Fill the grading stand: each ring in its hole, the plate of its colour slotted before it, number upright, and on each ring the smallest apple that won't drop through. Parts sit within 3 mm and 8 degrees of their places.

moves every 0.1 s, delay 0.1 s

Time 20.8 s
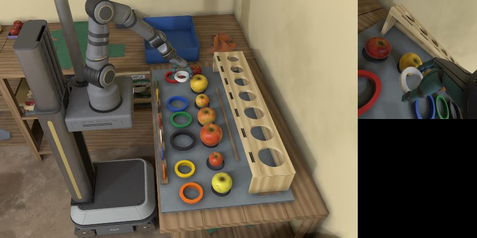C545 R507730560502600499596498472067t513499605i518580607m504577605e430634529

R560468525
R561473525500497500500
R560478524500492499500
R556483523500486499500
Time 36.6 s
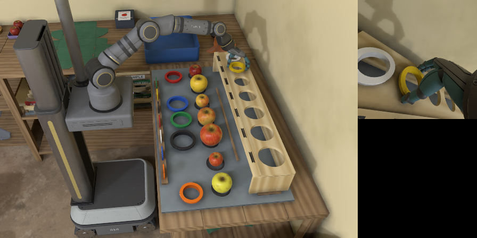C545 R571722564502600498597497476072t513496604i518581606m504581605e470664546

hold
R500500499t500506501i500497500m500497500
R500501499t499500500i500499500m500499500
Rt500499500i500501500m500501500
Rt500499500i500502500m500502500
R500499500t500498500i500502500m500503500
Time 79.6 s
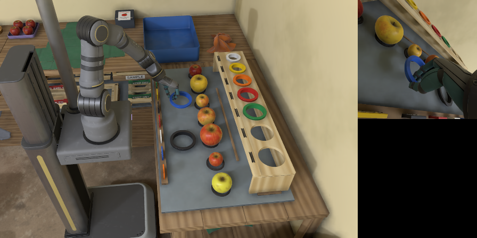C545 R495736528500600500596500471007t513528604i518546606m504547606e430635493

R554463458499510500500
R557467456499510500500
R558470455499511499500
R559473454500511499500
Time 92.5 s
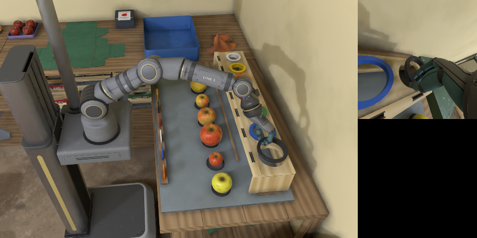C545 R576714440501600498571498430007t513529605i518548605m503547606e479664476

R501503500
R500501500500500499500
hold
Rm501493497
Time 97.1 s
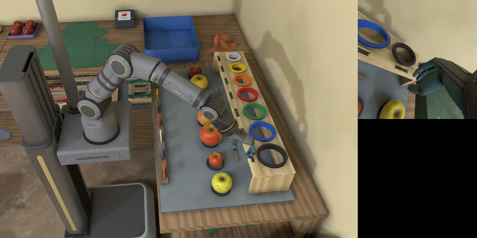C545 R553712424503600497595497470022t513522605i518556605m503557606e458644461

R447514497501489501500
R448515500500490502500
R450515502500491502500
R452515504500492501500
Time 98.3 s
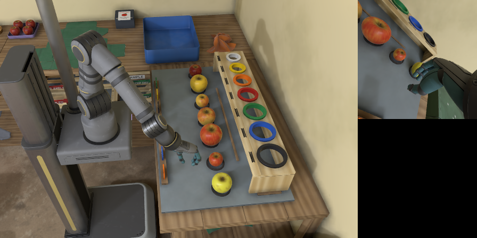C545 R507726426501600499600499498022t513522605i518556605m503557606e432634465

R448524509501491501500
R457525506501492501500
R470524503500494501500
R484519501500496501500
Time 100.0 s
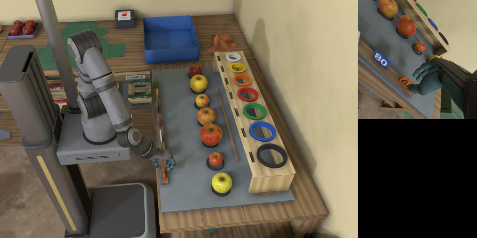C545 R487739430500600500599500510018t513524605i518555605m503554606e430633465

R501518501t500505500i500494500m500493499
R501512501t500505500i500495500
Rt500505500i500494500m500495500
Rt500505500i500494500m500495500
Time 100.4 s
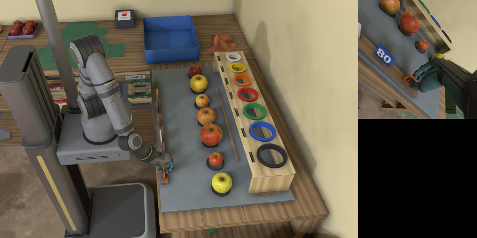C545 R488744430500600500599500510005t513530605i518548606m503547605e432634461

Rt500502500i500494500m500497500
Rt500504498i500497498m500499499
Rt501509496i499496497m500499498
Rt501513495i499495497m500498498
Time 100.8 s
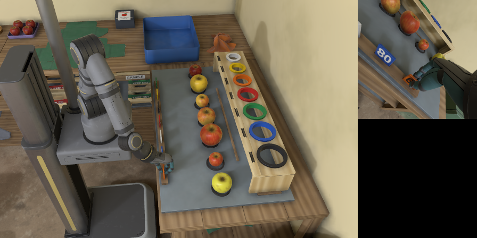C545 R488744430500600500599500510002t513530605i518544606m503545605e432634460

Rt501512496
Rt501510497m501496499
Ri500493497
R501498500
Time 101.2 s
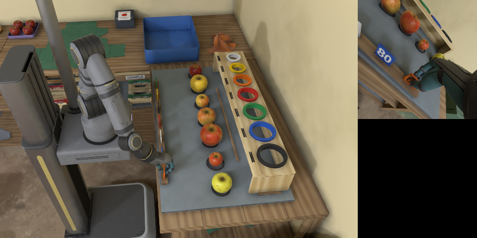C545 R488744430500600500599500510001t513532604i518546605m503546605e432634460

R505489505
R510478512500499500500
R519473526500497501500
R527473539500495502500
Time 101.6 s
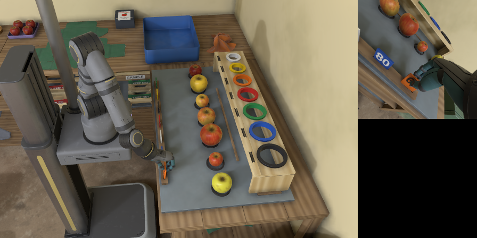C545 R489741432500600500599500511001t513532604i518545605m504545605e431634463

R532476547500493504500
R533479549500491505500
R532482548499489506500
R531483547499488506500
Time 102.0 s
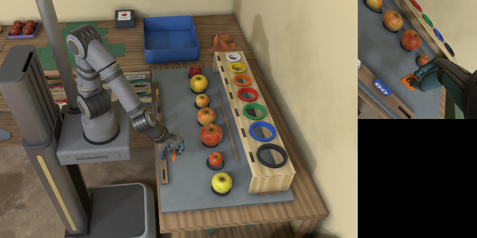C545 R498733445496600499598504518001t513532604i518545605m504546605e428633471

R530484546499487506500
R531484547499487506500
R531484548498488506500
R532484549498488505500
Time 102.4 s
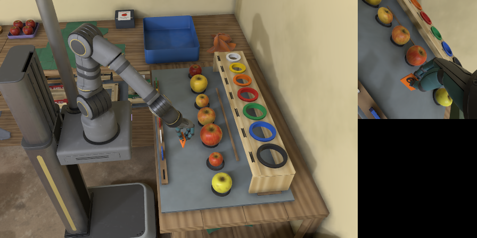C545 R507728459489599497594511531001t513532604i518545605m504546605e429633473

R532483550498490504500
R532484551499491503500
R533484552500494502500i499495498m500495497
R533484552
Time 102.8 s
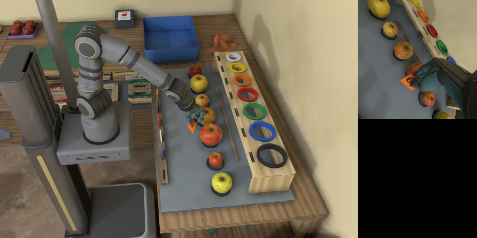C545 R516724475485599493590516541001t513532604i518545605m504546605e433633472

R532484550501500499500
R530485549501502498500
R529486546502505496500
R527487544502507495500
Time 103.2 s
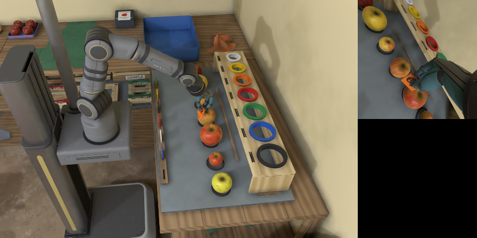C545 R526719490486599493589516542001t513532604i518545605m504545605e439635471

R526488542503508495500
R524488540503509494500
R523489538503510494500
R523489537502510494500
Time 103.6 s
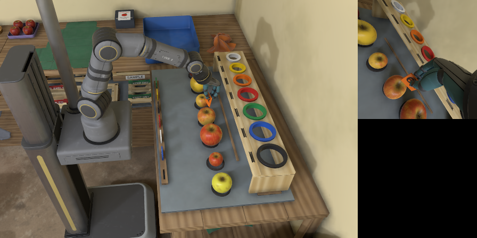C545 R534715503490599497593510534001t513532604i518545605m504545605e445636472

R522490536502510494500
R523490537502510493500
R524490538502511493500
R525489542502511493500
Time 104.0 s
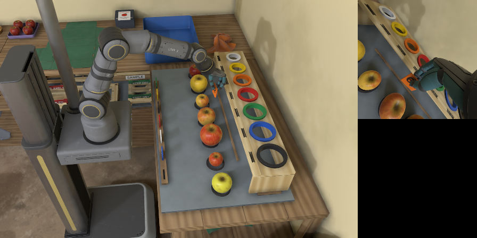C545 R541712515496600499597504524001t513532604i518545605m504545605e449638476

R528489546501511493500
R530489550501510493500
R530492548
R527496543501505496500
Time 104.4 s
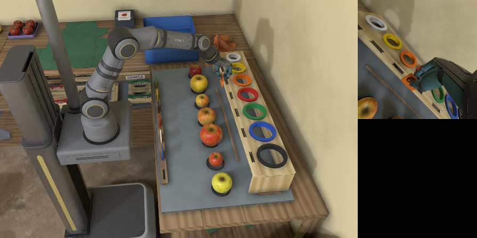C545 R548709527502600500599498515001t513532604i518545605m504545605e455642484

R520504530
R512510519
R506511508
R502508503
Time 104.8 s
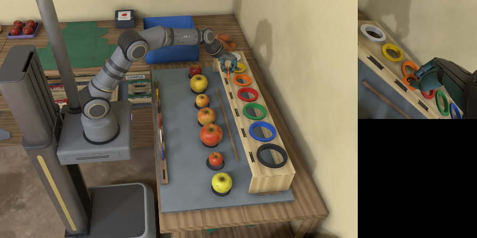C545 R555710539505600501599495510001t513532604i518545605m504545605e462648491

hold
hold
hold
hold
hold
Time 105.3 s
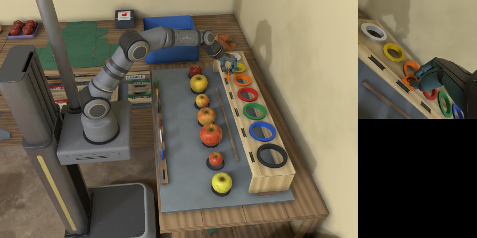C545 R556712539506600501599494510001t513532604i518545605m504545605e463649492

hold
R500499498
R499499498
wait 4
R500501500500499500500
R500503500499497501500
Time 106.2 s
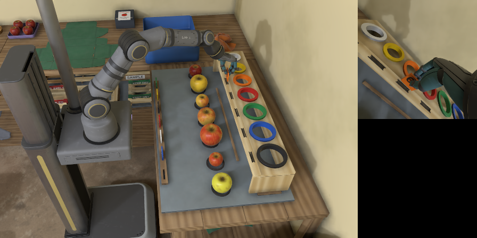C545 R555711539506600501599494510001t513532604i518545605m504545605e463649491

R500505500499495502500
R500507500
R500507499
R500508499
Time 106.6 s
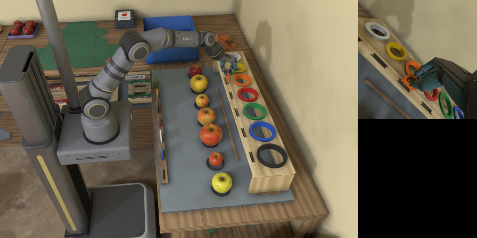C545 R555713539504600500599496514001t513532604i518545605m504545605e463649491

R500508500
R500508500
R500508499
R500508499
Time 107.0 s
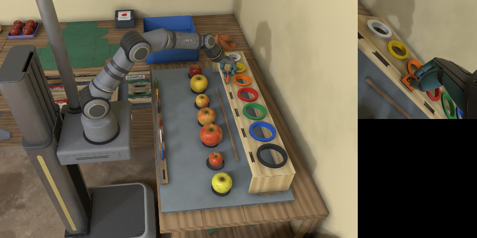C545 R555716539504600500599496515001t513532604i518545605m504545605e464650491

R500507499
hold
R500502499
hold
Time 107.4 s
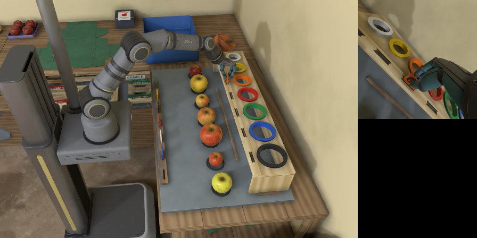C545 R555718539504600500599496515001t513532604i518545605m504545605e464650492

hold
Rt502511496
hold
Rt501507498i500497499m500497499
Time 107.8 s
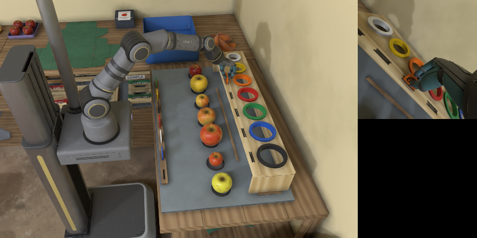C545 R555718539504600500599496515000t514532604i518545605m504545605e464650492

R500500499t500501500i500499500m500499500
Rt500499500i500501500m500501500
Rt500499500i500501500m500501500
Rt500498500i500502500m500502500
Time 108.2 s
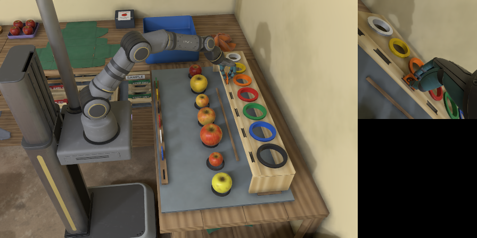C545 R555718539504600500599496515003t514530605i518547605m504546605e464650492

R500499499t500498500i500503500m500503500
R499494499t500493500i500507500m500508500
R494483500t499493500i500508500m500509500
R485475500
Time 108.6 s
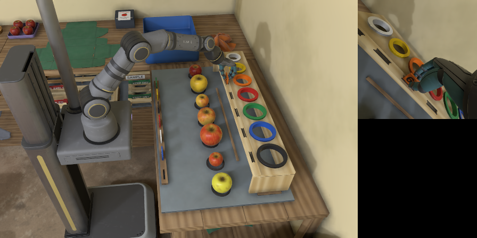C545 R555717539504600500599496515012t513527605i518551605m504551605e464650492

R468478501
R451488501500501501500i500502500
R437500501
R430507501
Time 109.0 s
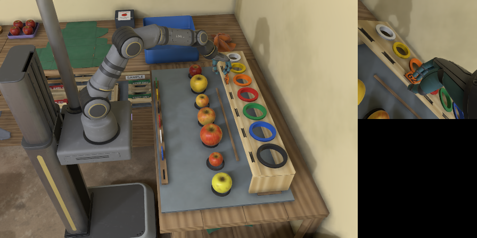C545 R546712540504600500599496515021t513523605i518556605m504556605e458645490

R426512501500501502500
R425515501500502502500
R425518502
R426520502500502502500
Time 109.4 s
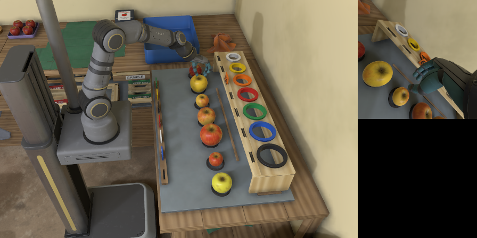C545 R523715540503600501599497513021t513523605i518557605m504556605e444637487

R426521502
R427523501500502502500
R428525501
R430528501499501502500
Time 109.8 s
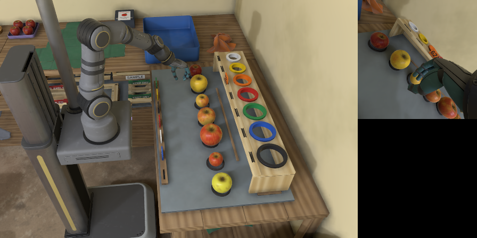C545 R500722541502600501599498511021t513523605i518557605m504556605e433634484

R435531501499501502500
R443533501
R459533501
R475530500
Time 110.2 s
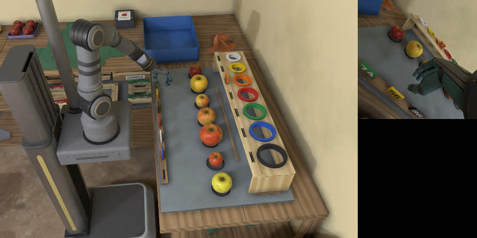C545 R482730541501600500599499510021t513523605i518557605m504556605e428633482

R489521500
hold
hold
hold
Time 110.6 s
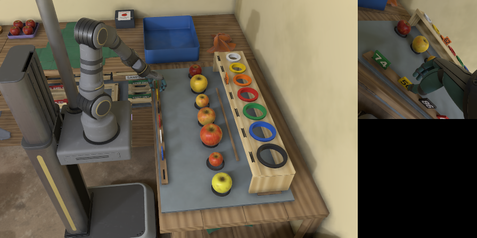C545 R476738542500600500599500510021t513523605i518557605m504556605e430634486

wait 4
R501500500
hold
hold
hold
R501507499t500505500i500496500m500496500
R501515499501501500500t500506500i500495500m500495500
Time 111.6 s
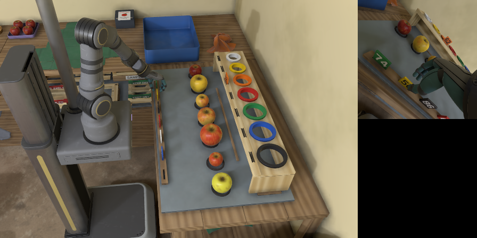C545 R476738542500600500599500510021t513523605i518557605m504556605e430634486

R501519499t500506500i500495500
R501518499t500505500i500495500m500495500
R501512499t500505500i500495500m500495500
Rt500505500i500495500m500495500
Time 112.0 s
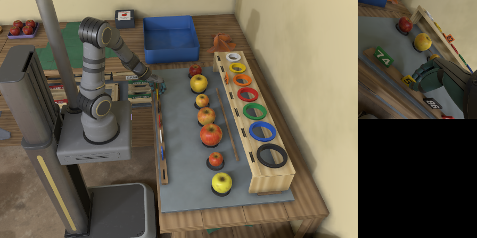C545 R476743542500600500600500509010t513529605i518551605m504551605e433635489

Rt500505500i500494500m500495500
Rt500506500i500494500m500495500
Rt500502499i499496499m500499499
Rt501507497i499497498m500499498
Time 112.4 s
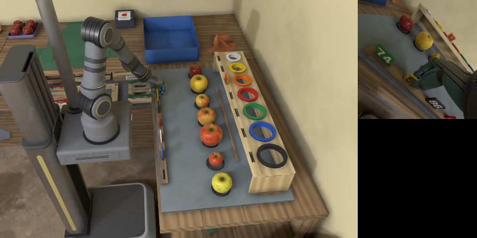C545 R476744542500600500600500509002t513532605i518546606m504546606e434635491

Rt501512495i499495497m500498498
Rt501514495i499494497m500497498
Rt501512496
Rt501511496m500496498
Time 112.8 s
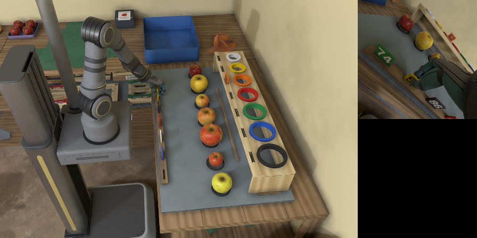C545 R476744542500600500600500509001t513533604i518546605m504547605e434636491

R501498500i500493497
R506488501
R514476504
R529468511
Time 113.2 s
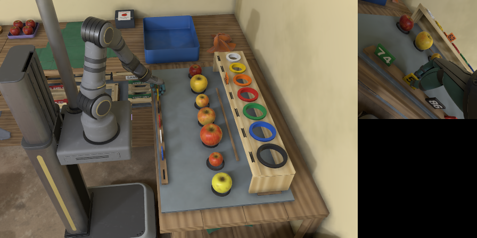C545 R477744542500600500600500509001t512533604i518546605m504547605e434635490

R544467518500500499500
R556470524
R562472528
R565474529501500499500e532512514
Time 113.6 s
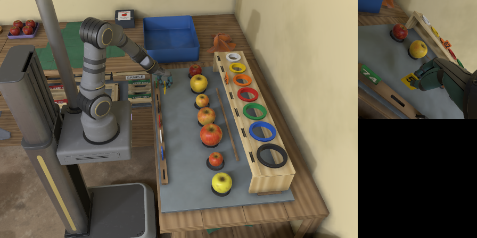C545 R485735545500600500600500509000t512534604i518546605m504547605e435635489

R566475528501499498500
R567475526
R568474524
R568473519500500498500
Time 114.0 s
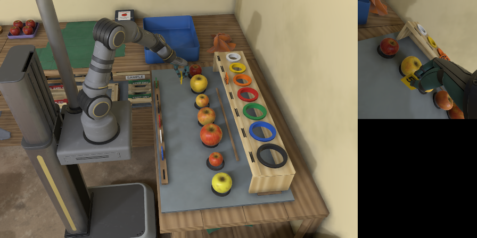C545 R507727556501600500600499510000t512534604i518546605m504547605e444639493

R569471514500500498500
R568469507500500497500
R567467502
R562469499501500497500
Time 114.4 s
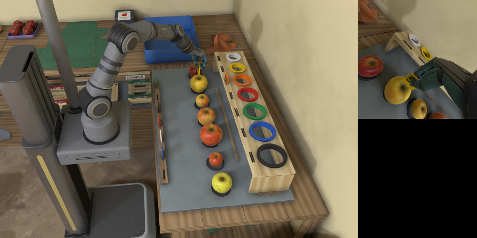C545 R528718561503600500599497510000t512534604i518546605m504547605e455646497

R557473499
R551481501
R543489504
R530500504
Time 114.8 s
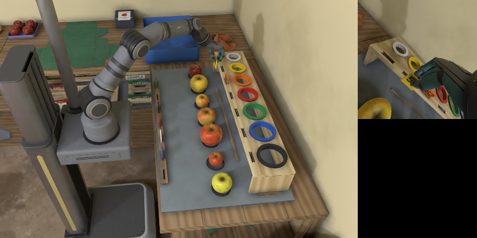C545 R546710561505600500599495510000t512534604i518546605m504547605e464653500

R517507502
R508509500
R503506500
hold
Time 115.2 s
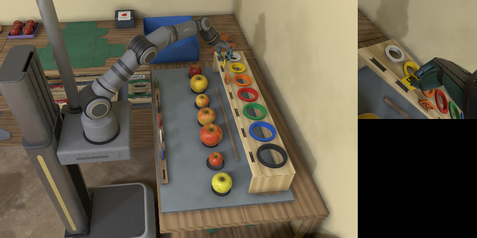C545 R553711563505600500599495510000t512534604i518546605m504547605e468660502

R500501499500500499500
R500500499
hold
hold
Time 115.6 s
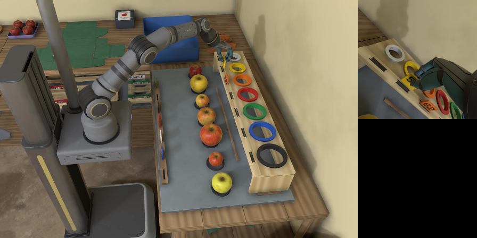C545 R554712563506600500599494510000t512534604i518546605m504547605e469660503

hold
R499502499500500499500
R497504499
R497506499500499498500
R498506499
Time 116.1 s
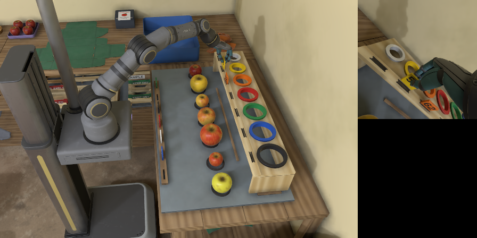C545 R553712563507600500599493510000t512534604i518546605m504547605e468660503

R499507499500500499500
R500507499
R500508499
R500507499
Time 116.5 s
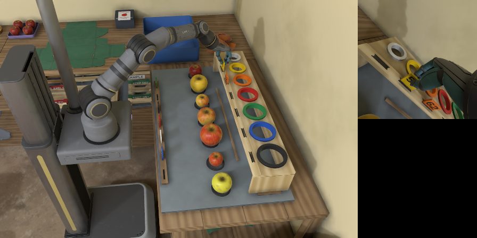C545 R553715563508600500599492510000t512534604i518546605m504547605e468659503

R500507499
R500507499
R500506499
R500504499
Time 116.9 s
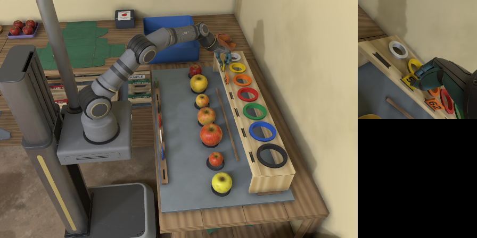C545 R553717563508600500599492510000t512534604i518546605m504547605e468660503

R500502499
hold
hold
hold
hold
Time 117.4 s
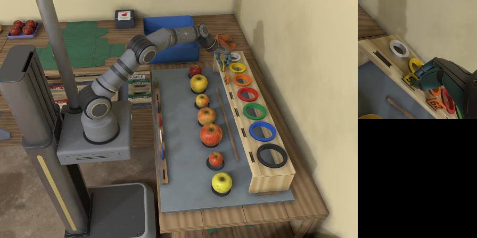C545 R553718563508600500599492510000t512534604i518546605m504547605e468660503

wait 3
R500500499t501507497i500495498m500497499
Rt500502500i500498500m500499500
Rt500499500i500501500m500501500
Rt500499500i500502500m500502500
R500499499t500499500i500502500m500502500
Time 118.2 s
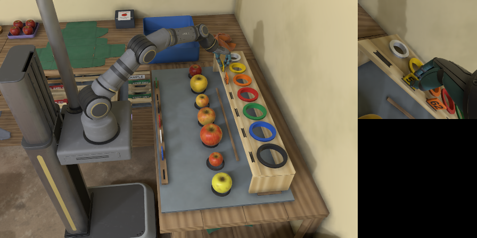C545 R553718563508600500599492510003t512532605i518547606m504548605e468660503

R499496499t500498500i500503500m500503500
R496483499t500493500i500506500m500506500
R490472499t500491500i500507500m500507500
R476472499500500501500i500506500
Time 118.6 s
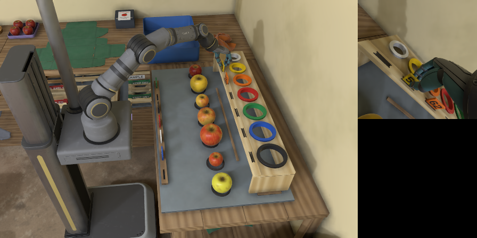C545 R552716563508600500599492510011t512528605i518552605m504552605e468660503

R459481500e477470488
R444494500500500502500
R434504500500500502500
R429512500
